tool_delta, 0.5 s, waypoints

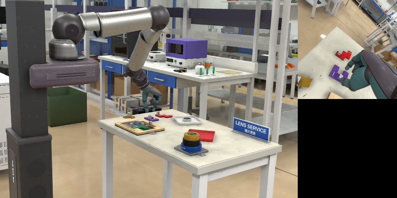R 18 490 1989, 0 100 0, 81 0 58, 12, tips 16 27 125, 15 66 126, 7 43 74, -10 41 66, -22 39 60. Base. Camera 544, 0 22 98, 100 -2 0

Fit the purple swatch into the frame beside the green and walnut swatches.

R499496522500500501496t500504499i500496500m500500500l500500500 B500500500
